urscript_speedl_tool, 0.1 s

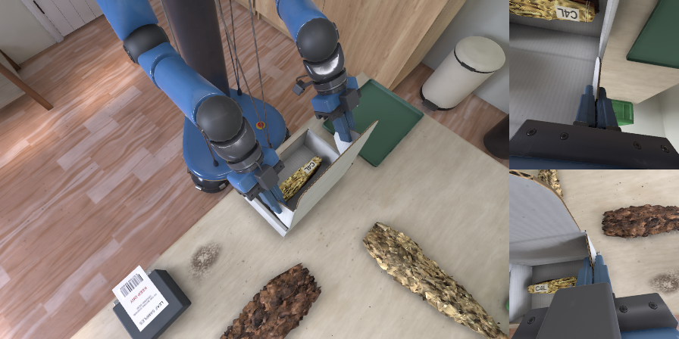R 38 533 143, 46 77 -44, -69 -1 -73, 6. L 208 534 310, 43 77 -47, 74 0 67, 7. Base. Camera 1440, -2 92 39, 100 2 0

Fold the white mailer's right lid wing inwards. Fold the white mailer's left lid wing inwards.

speedl(in_tool([-0.055, 0.001, -0.014, -0.09, 0.42, 0.11]), a=5) # right
rq_move(244) # right
speedl(in_tool([0.064, -0.003, -0.008, -0.04, -0.44, -0.10]), a=5) # left
rq_move(236) # left
set_base([0.000, 0.000, 0.00])
